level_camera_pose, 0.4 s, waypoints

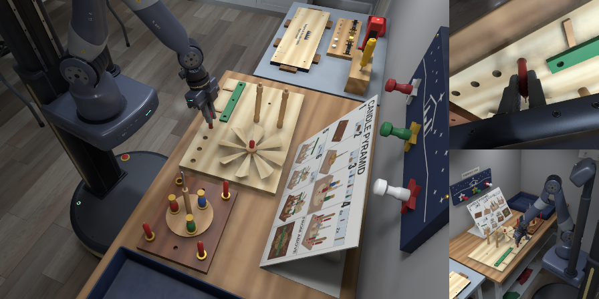R -47 709 725, 23 96 -14, 51 0 86, 13. Base. Camera 774, 0 77 64, 100 0 0
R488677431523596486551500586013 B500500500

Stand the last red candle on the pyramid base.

R486669425523596486551500586007
